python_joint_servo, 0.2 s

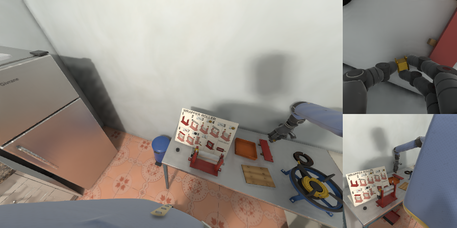R joints 82 32 -121 37 -60 21 -10, 969 -566 39, 2 -2 -100, -41 91 -3, 8, tips 0 -16 173, 15 22 178, -15 8 174. Torso joints 878. Camera 137 25 877, 66 28 -70, 38 -92 -1
arm.servo_j([1.429, 0.550, -2.119, 0.653, -1.042, 0.367, -0.173])
arm.gripper.move(0.008)
arm.move_thumb(0.000, -0.016, 0.173)
arm.move_index(0.015, 0.022, 0.178)
arm.move_middle(-0.015, 0.008, 0.174)
torso.move(0.878)

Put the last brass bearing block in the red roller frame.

arm.servo_j([1.474, 0.655, -2.059, 0.867, -1.018, 0.225, -0.088])
arm.gripper.move(0.000)
arm.move_thumb(0.000, 0.008, 0.162)
arm.move_index(0.015, -0.010, 0.163)
arm.move_middle(-0.015, 0.004, 0.173)
